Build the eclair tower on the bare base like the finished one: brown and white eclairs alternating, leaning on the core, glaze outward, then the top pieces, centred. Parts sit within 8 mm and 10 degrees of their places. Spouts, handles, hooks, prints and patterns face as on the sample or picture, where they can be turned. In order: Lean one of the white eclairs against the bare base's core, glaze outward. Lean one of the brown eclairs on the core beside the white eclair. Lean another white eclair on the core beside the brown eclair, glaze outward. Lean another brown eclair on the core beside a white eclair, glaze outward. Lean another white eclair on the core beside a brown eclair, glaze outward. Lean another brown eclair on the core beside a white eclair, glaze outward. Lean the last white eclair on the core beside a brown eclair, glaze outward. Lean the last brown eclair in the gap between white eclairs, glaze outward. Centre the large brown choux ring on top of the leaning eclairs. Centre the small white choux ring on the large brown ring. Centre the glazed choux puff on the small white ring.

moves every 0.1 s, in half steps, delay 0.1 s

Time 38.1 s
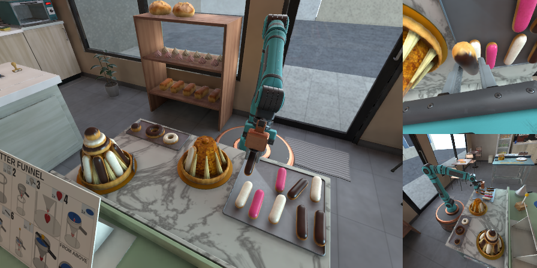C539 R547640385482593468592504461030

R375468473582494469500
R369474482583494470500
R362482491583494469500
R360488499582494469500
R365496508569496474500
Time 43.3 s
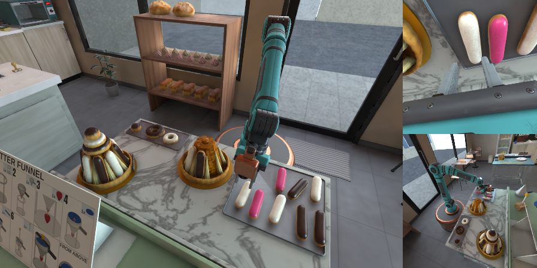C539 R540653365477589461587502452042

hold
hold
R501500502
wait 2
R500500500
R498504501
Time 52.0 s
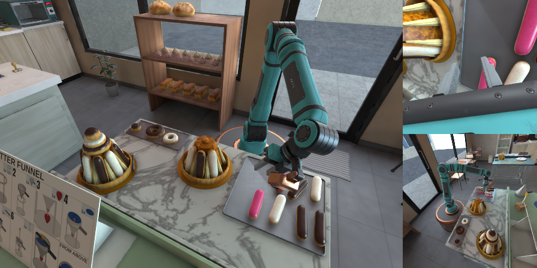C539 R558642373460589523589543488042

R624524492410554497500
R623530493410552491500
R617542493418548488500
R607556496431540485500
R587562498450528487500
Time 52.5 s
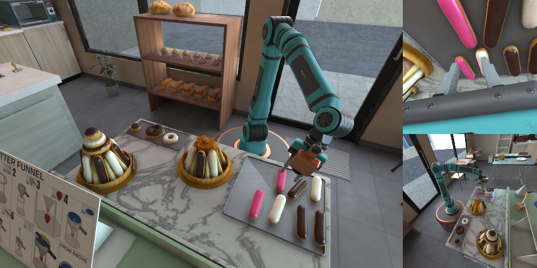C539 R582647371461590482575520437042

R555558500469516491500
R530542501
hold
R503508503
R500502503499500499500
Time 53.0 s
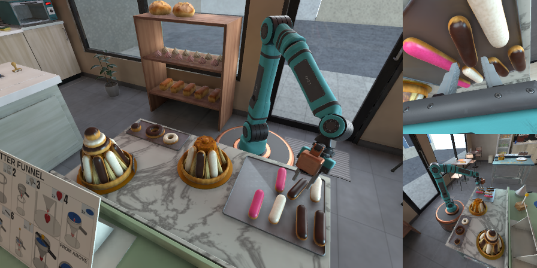C539 R594657370462587467567501426042

hold
hold
R497498503500500500503
R499500504
R497504506
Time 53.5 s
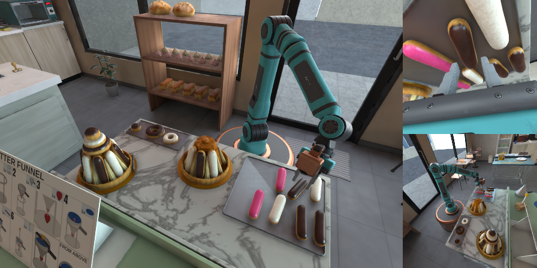C539 R594658370463587466567500426045

R499508507
R500510506500502500500
R499512504
R500512503
R500512503
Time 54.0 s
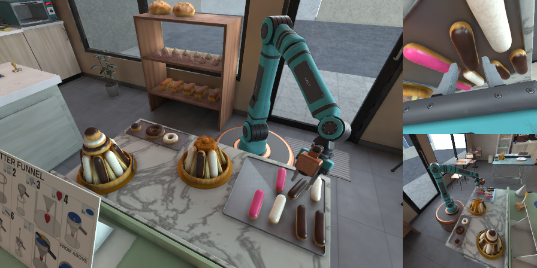C539 R594659371463587467566500425045

R500512503
R500512503
R499512501
R499512501
R497510503
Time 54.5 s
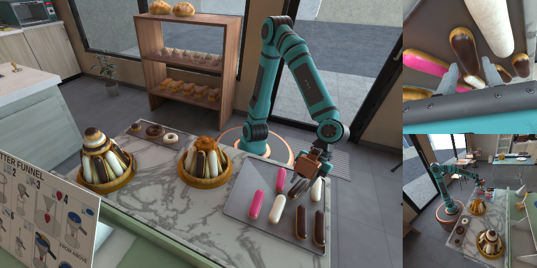C539 R594662371462587467566500425045

R499510504
R499510504
hold
hold
hold
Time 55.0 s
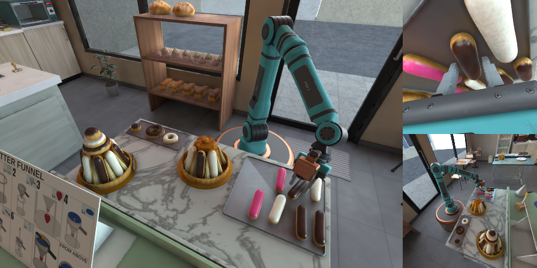C539 R594665371463587467566500425045

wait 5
R499498501500500500484
hold
hold
hold
R499492501
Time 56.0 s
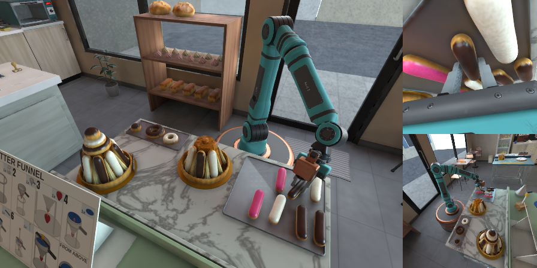C539 R594665371462587467566500425030

R499484501
R497464503
R495438506
R480416514506492505500
R458406527519476514500
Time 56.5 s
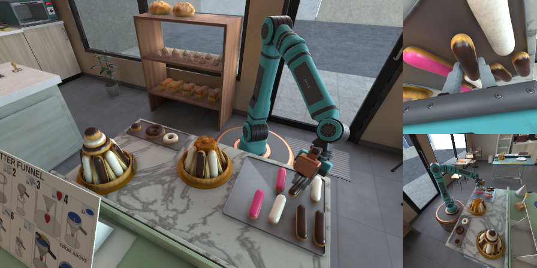C539 R593660371462587467566500425030

R437412535537458525500
R426428543552444533500
R422444542562436538500
R419456543568432538500
R417462541570430536500
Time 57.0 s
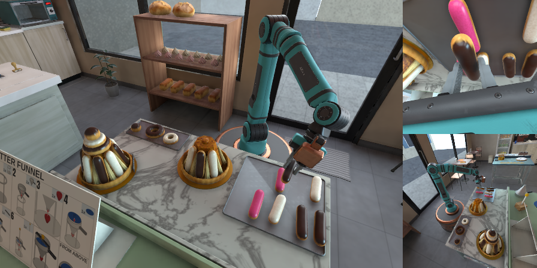C539 R581645378455587479583531454030

R414466542574430533500
R412470540575430529500
R412474539576432527500
R411476537579432524500
R410478536580434521500
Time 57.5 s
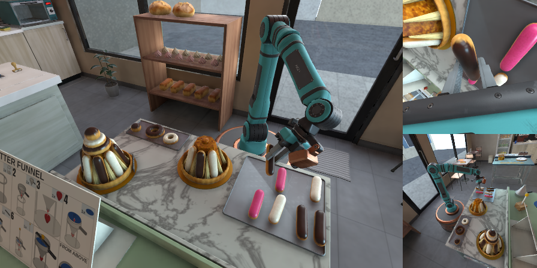C539 R564639385443582497580557518030

R410480535582434519500
R408482534584438516500
R406486533587440514500
R406488531588442511500
R404490530583446508500
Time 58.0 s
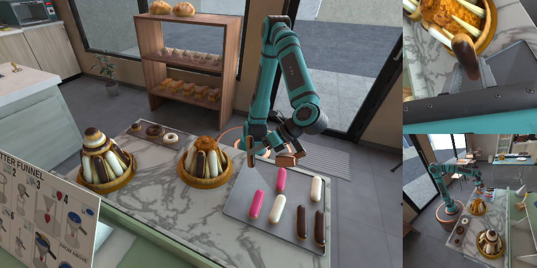C539 R546636392432572514553537576030

R401492526571454505500
R410494522555468504500
R429496516533482502500
R455498510
R477498506504496501500
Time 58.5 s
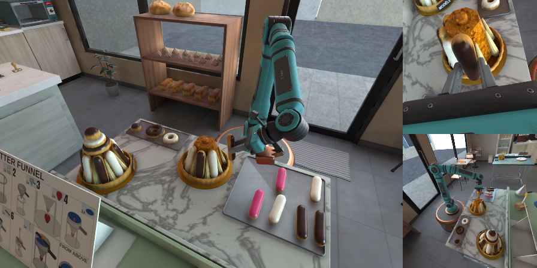C539 R529635396425562523530501595030

hold
hold
R499498502501500502500
hold
hold
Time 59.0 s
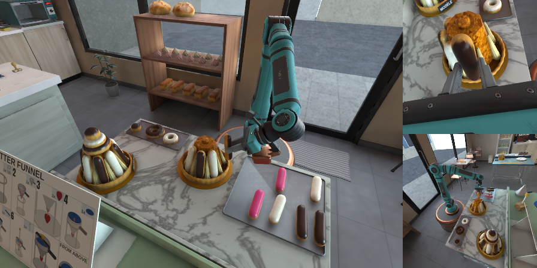C539 R527635396425562523529500596030

R495498504
R489502505
R481510508
R476522510
R478544509
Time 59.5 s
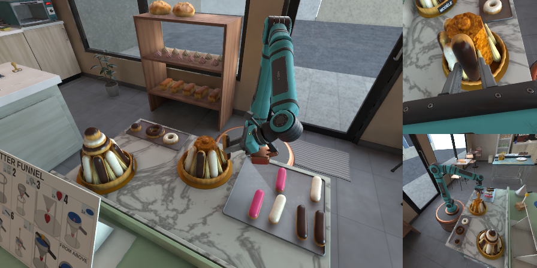C539 R525636397424561523529500596030

R481562508
R489564505
R494556502
R499538503
R501524502499500498500
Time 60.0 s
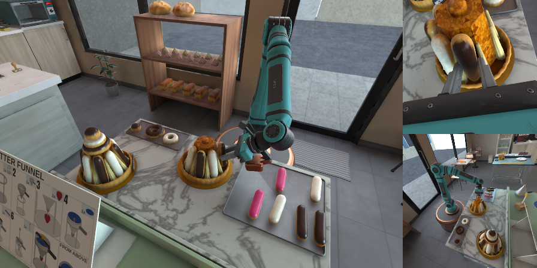C539 R522647398424561523529500596030

hold
hold
hold
hold
R501498502500500500512
hold
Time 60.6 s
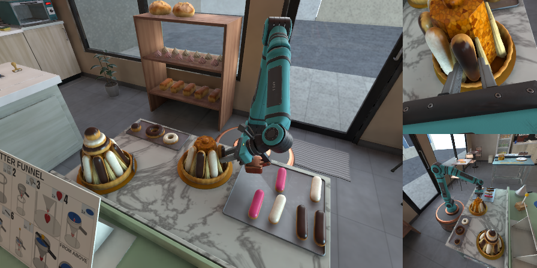C539 R522649398425562523529500596030

hold
hold
R503496501
R508490500
R527476492
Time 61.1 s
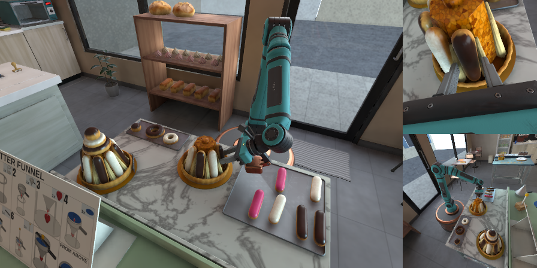C539 R522649398425562523529500596042

R552456484498502501500
R577444470485508498500
R593442455463520497500
R593454443439532492500
R585472434422544489500
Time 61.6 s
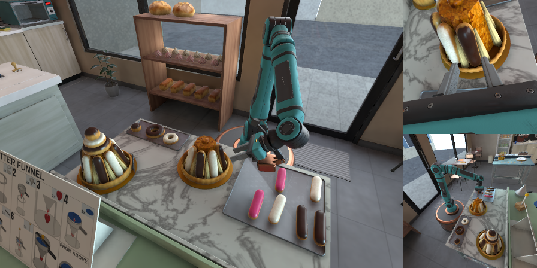C539 R534641393426564521535509593042

R575488429413550483500
R566498426413556480500
R560504422413558476500
R558508421414560473500
R556510420417562470500
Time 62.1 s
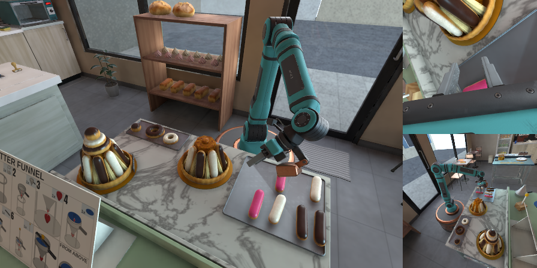C539 R549639378439579503566548558042

R555512418419564468500
R554514418422566464500
R553516417423566458500
R553520420427566454500
R552528423429566452500
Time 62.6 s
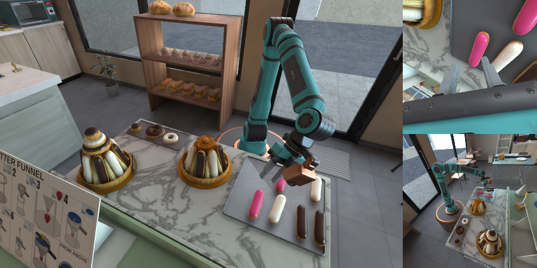C539 R559642362455587481589545496042

R547542432434562451500
R540562445441558452500
R529570462454546459500
R517566479470530472500
R509546491
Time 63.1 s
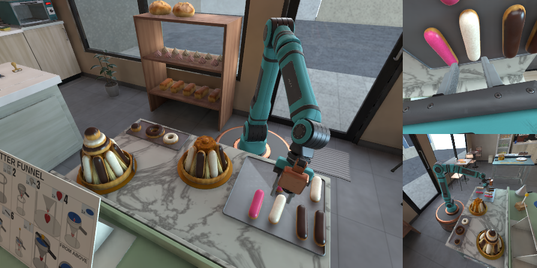C539 R568652350471587461586506449042

R502524499
hold
R499502503499500498500
hold
hold
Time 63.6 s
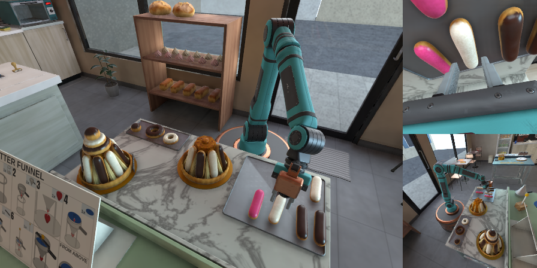C539 R568657349473586458584500446042

hold
R499502503
R499506503
R499510503
R499510503
R499510503
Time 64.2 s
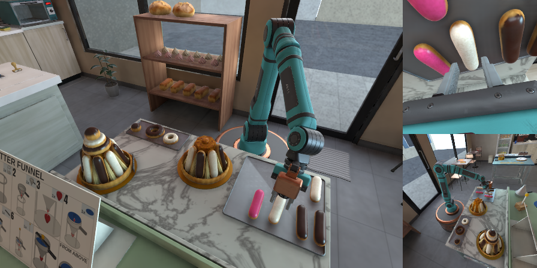C539 R568659349473587458584500446042

R499512503
R499512503
R498512501
R498512501
R499512503
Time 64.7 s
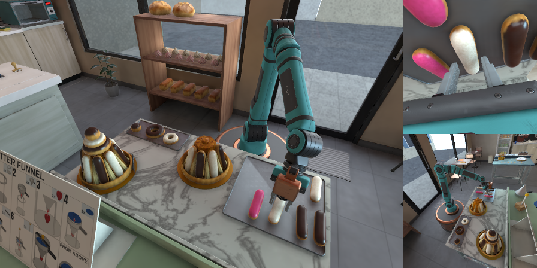C539 R568661349473587458584500446042

R501512502
R501512502
R501512502
R499510503
R499506503
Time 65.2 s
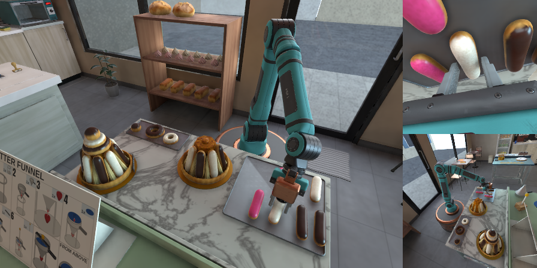C539 R568664349473587458584500446042

hold
hold
hold
R498498501500502500487
hold
hold
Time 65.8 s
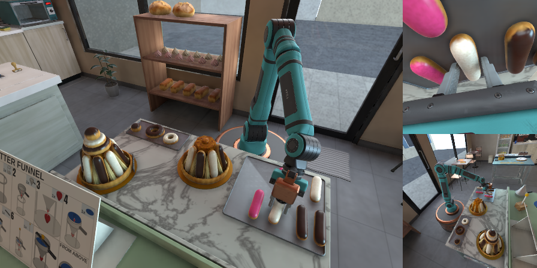C539 R568665349473587458584500446034

hold
R501496502
R501488502
R499476503
R497448507500498500500
R494424513501496502500
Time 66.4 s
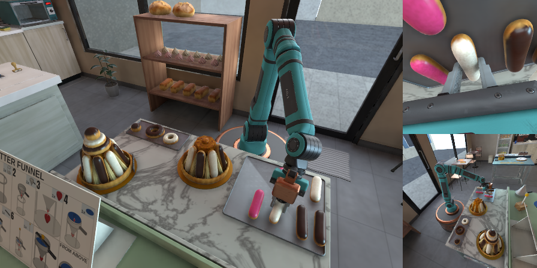C539 R568664349473587458584500445031

R484410534506482513500
R471412554515464526500
R460426572521444541500
R454444578528430551500
R452460579534422557500
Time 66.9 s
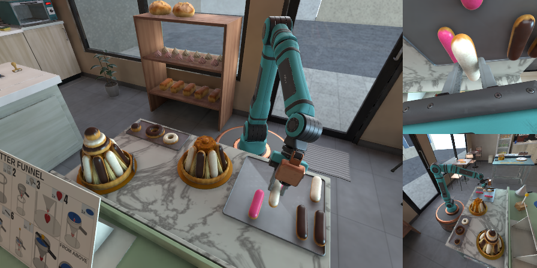C539 R564648357469586459592516464031

R453468579539420559500
R453474579541420561500
R452476578543422561500
R452480579545422561500
R449480577547424561500
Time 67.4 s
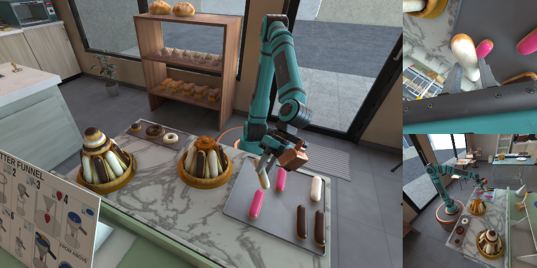C539 R555643373457581460581554523031

R450482577550424559500
R450482577551426558500
R450484576555428559500
R449484578557430560500
R449484576558430560500
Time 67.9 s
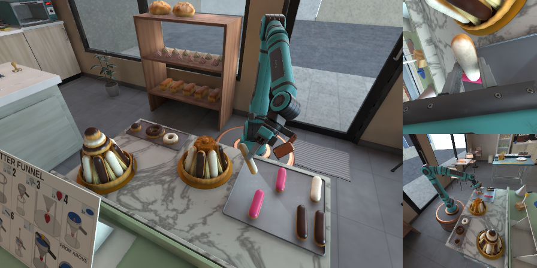C539 R544640388445574462530560574031

R448484577560432559500
R448482576563434558500
R447484578564438557500
R445482579558446552500
R445484581549454543500
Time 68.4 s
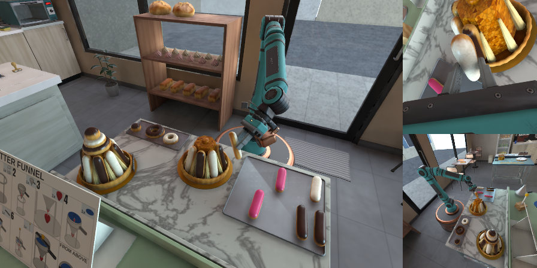C539 R534637402434566463472524593031

R452484570534470531500
R464488554521484518500
R478492532
R489494517
R496496507500500500500
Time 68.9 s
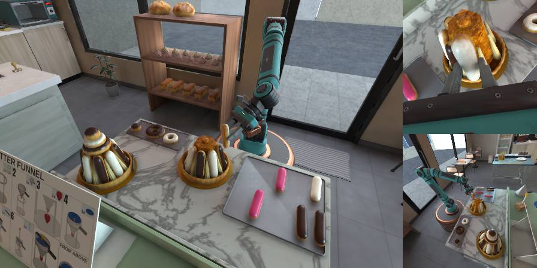C539 R526635414430561464454500589031

hold
hold
hold
R496500498
R489502494
R480512490
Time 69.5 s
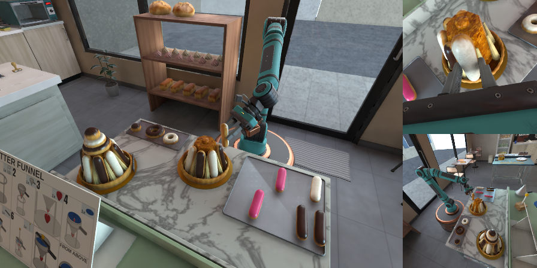C539 R525635414430561464454500589031

R477524488499500502500
R479546489
R484562492
R491564495
R496556498
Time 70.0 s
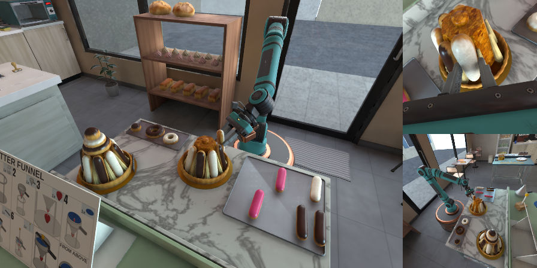C539 R521642411430561463454500589031

R499538502
R501524503
hold
hold
hold
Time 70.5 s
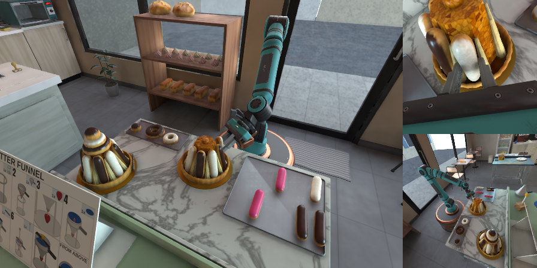C539 R521650411430561463454500589031

hold
hold
hold
R502498501
hold
hold
R502498501500500500511
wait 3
R504494502
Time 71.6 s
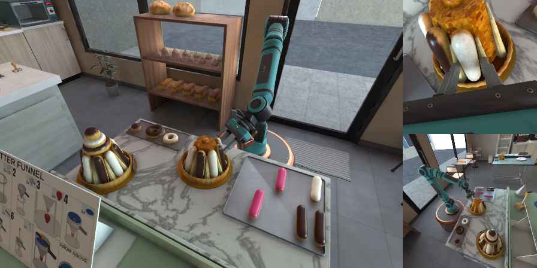C539 R521650411430561463454500589042

R510490507
R525478513
R543462522
R562456510495502497500
R577458481488508492500
